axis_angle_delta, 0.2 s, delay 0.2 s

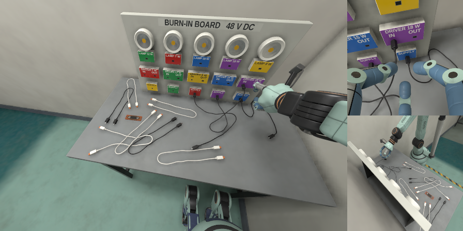R 470 -58 1003, 83 -6 -56, -40 -77 -50, 27, tips 0 -21 146, 19 11 146, -18 11 147. Base. Head 10 54. Camera 73 223 1323, 59 10 -80, 17 -99 0

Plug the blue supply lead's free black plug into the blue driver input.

position: -0.9 -4.8 -2.7; rotation: -0.44 0.38 0.81 19.6; thumb: 0.0 0.0 0.0; index: 0.1 0.0 0.0; middle: 0.0 0.0 -0.1
base: 0.0 0.0 0.0
